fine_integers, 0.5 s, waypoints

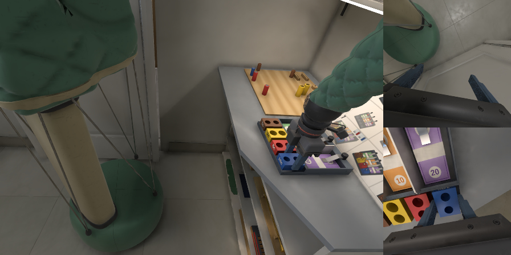R 265 -706 820, 0 0 -100, -74 -68 0, 49. L 13 352 656, 0 0 -100, 0 100 0, 110. Base. Camera -295 -707 1306, 61 44 -65, 63 -77 7
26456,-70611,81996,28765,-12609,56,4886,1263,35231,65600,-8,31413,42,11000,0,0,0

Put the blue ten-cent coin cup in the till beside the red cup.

26450,-70636,81974,28771,-12611,53,6386,1273,35203,65622,-9,31412,45,11000,2,-3,-2
